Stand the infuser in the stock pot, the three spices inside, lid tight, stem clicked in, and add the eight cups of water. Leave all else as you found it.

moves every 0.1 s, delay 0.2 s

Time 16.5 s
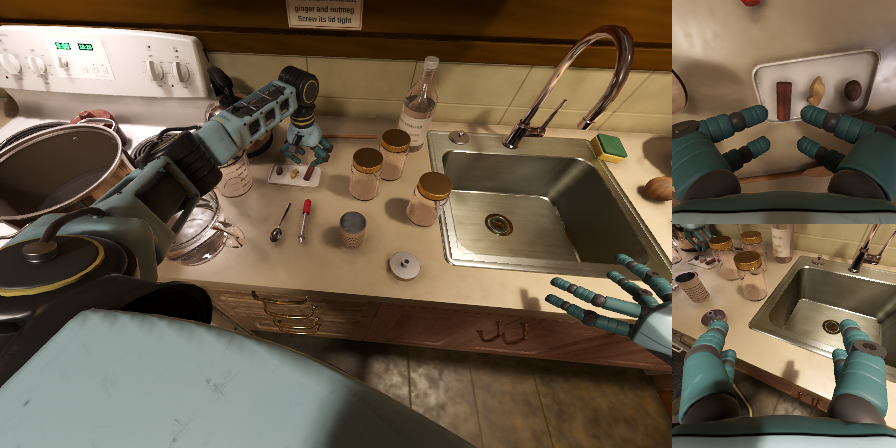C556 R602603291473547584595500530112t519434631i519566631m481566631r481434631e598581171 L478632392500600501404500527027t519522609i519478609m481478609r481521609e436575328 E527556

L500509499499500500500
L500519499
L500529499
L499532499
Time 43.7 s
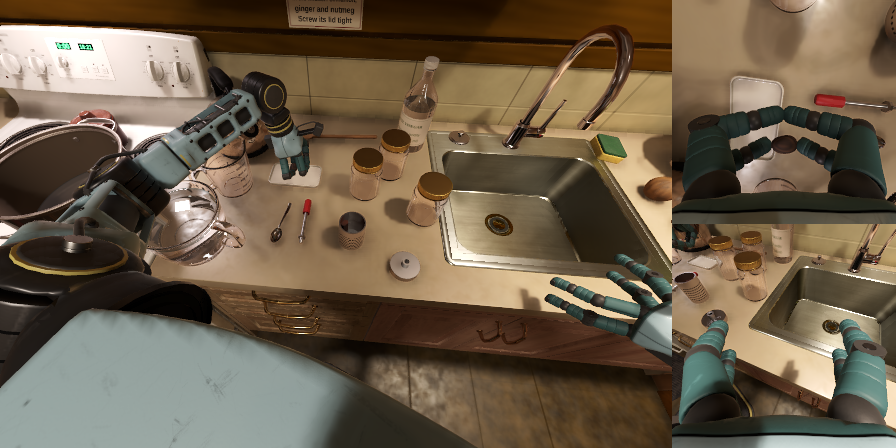C556 R602603292473547584595500530112t519434631i519566631m481566631r481434631e598581171 L479624374524597501500501400000t519506608i519493608m481480608r481521608e415580317 E527556

L544501451499501497500
L544501451
L544502451
L543502451499500498500e518513501
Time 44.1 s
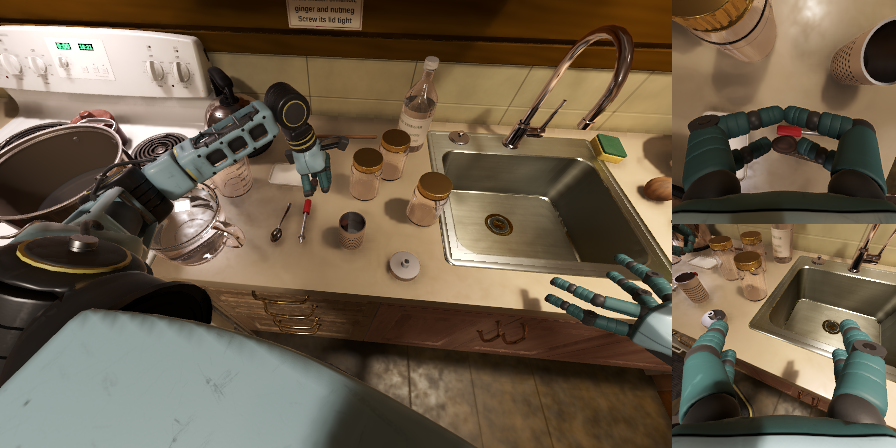C556 R602603292473547584595500530112t519434631i519566631m481566631r481434631e598581171 L495623356526596500499501400000t519506608i519493608m481480608r481521608e417584316 E527556

L541502453
L535501461499500498500
L526501470500501498500
L515500482
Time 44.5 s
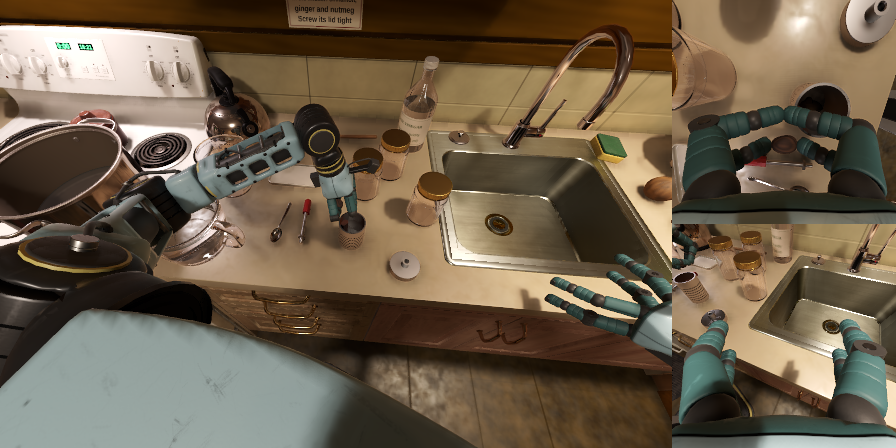C556 R602603292473547584595500530112t519434631i519566631m481566631r481434631e598581171 L509624341528596500499500400000t519506608i519493608m481480608r481521608e424589317 E527556

hold
L501499497
hold
hold
